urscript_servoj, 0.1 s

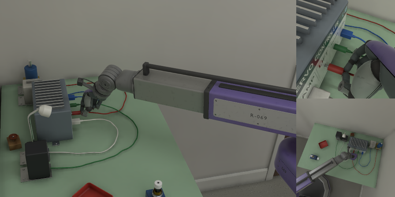R joints 45 84 213 -11 -52 66, 627 -569 43, 43 13 -89, -11 -97 -20, 0, tips 17 39 104, 20 54 102, 7 33 73, -8 29 66, -17 31 59. Torso joints 663. Base. Camera 831 655 961, -29 -78 -56, -95 32 5
servoj([0.7801, 1.4634, 0.213, -0.1864, -0.9000, 1.1567])
rq_move(255)
set_thumb([0.017, 0.039, 0.104])
set_index([0.020, 0.054, 0.102])
set_middle([0.007, 0.033, 0.073])
set_ring([-0.008, 0.029, 0.066])
set_little([-0.017, 0.031, 0.059])
set_torso([0.663])
set_base([0.000, 0.000, 0.0000])

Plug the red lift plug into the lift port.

servoj([0.7763, 1.4639, 0.214, -0.1888, -0.9012, 1.1609])
set_thumb([0.018, 0.045, 0.101])
set_index([0.020, 0.049, 0.100])
set_middle([0.007, 0.033, 0.072])
set_ring([-0.008, 0.029, 0.064])
set_little([-0.016, 0.031, 0.059])
set_base([0.000, 0.000, 0.0003])
